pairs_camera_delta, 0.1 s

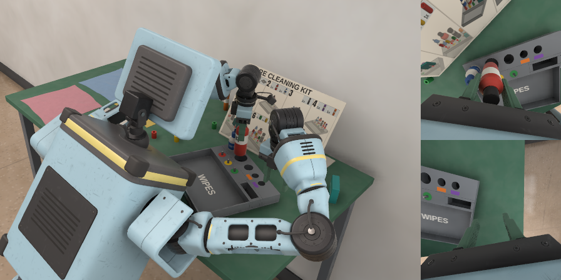R 189 123 1214, -5 83 56, 77 39 -51, 52. L 108 -23 1440, -6 82 56, -16 55 -82, 43. Base. Camera 920, 6 -83 -56

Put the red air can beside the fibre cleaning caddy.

R: position x=+0 y=+0 z=+0 | L: position x=+3 y=+9 z=+9 rotation rx=+0.2 ry=+0.2 rz=-0.2 grip=-10
